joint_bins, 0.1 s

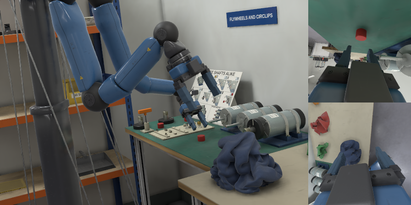R joints 12 6 125 0 -105 33, 507 -306 329, 43 -9 -90, -65 -72 -24, 94. L joints 50 9 66 42 -87 67, 425 391 73, 42 -55 -72, 82 57 4, 50. Torso joints 823. Camera 595 -1547 562, -19 97 -18, 98 17 -11

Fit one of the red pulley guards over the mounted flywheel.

128 128 128 128 128 128 255 128 130 121 129 130 127 137 128
